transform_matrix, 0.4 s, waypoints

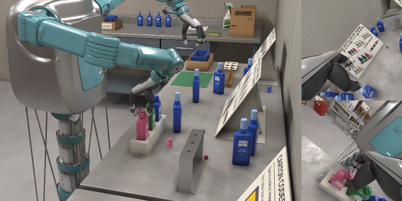R 371 -128 148, -1 0 -100, -100 7 1, 32, tips 15 23 125, 21 70 126, 4 70 125. L 454 381 309, 0 0 -100, -97 26 0, 48, tips 15 -15 124, 21 -78 125, 4 -78 125. Base. Camera 761 -1314 649, -27 90 -34, 96 29 -1
right matrix: -0.067 -0.998 -0.007 0.371 -0.998 0.067 -0.001 -0.128 0.001 0.007 -1.000 0.148; gripper: 0.032; thumb: 0.015 0.023 0.125; index: 0.021 0.070 0.126; middle: 0.004 0.070 0.125
left matrix: -0.256 -0.967 0.000 0.454 -0.967 0.256 -0.003 0.381 0.002 -0.001 -1.000 0.309; gripper: 0.048; thumb: 0.015 -0.015 0.124; index: 0.021 -0.078 0.125; middle: 0.004 -0.078 0.125
base: 0.000 0.000 0.000

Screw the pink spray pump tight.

right matrix: -0.070 -0.998 -0.004 0.371 -0.998 0.070 -0.004 -0.128 0.004 0.004 -1.000 0.147; gripper: 0.018; thumb: 0.015 0.030 0.125; index: 0.022 0.063 0.126; middle: 0.004 0.064 0.125
left matrix: -0.256 -0.967 0.000 0.455 -0.967 0.256 -0.003 0.382 0.003 -0.001 -1.000 0.308
